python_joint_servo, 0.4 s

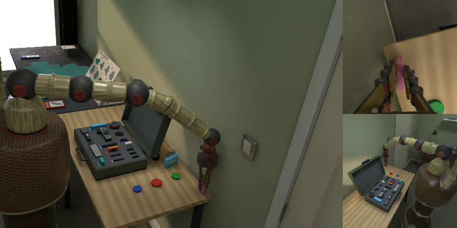R joints 28 92 -10 43 0 54 80, 755 -384 61, 0 0 -100, -95 32 0, 12. Torso joints 438. Base. Camera -273 -1370 1209, 54 69 -48, 82 -57 10
arm.servo_j([0.490, 1.610, -0.172, 0.746, 0.007, 0.950, 1.398])
arm.gripper.move(0.012)
torso.move(0.438)
base.move(0.000, 0.000, 0.000)

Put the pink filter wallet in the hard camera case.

arm.servo_j([0.469, 1.402, -0.104, 1.042, 0.009, 0.794, 1.278])
arm.gripper.move(0.007)
